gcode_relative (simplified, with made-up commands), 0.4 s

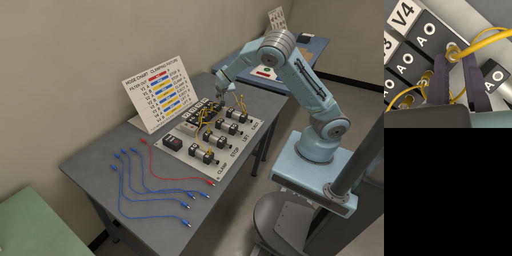R 598 -30 123, 36 -35 -86, -64 -77 4, 14. Base. Camera 110 875 747, 46 -61 -64, -81 -59 -1

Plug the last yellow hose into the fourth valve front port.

G91 G1 X2.1 Y2.1 Z-23.7 A-0.9 B-0.6 C-0.3 S0.0
